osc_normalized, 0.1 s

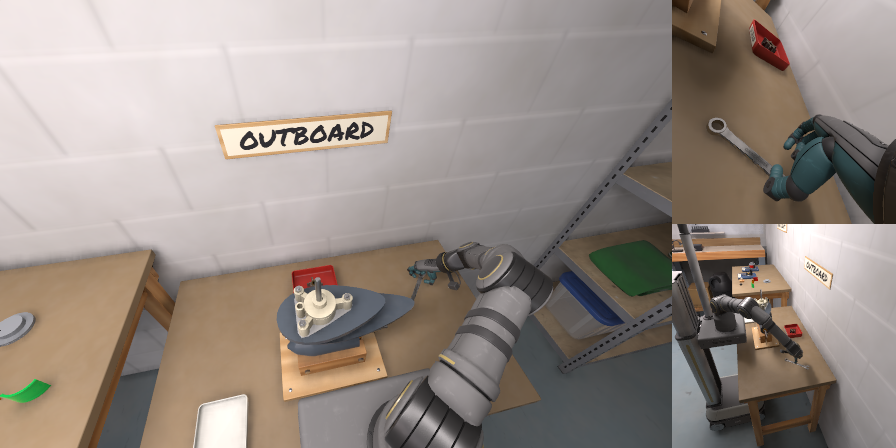R 479 -250 38, -1 0 -100, 71 71 0, 15, tips 14 20 91, 14 59 92, 5 36 62. Base. Head -12 44. Camera 20 141 817, 70 -15 -69, -21 -98 0

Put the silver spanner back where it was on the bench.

[0.000, 0.003, -0.021, -0.001, -0.007, 0.022, 0.63, 0.000, 0.000, 0.000, 0.000, 0.000, 0.000, 0.000, 0.000, 0.000, 0.000, 0.000, 0.000, 0.000, 0.000]
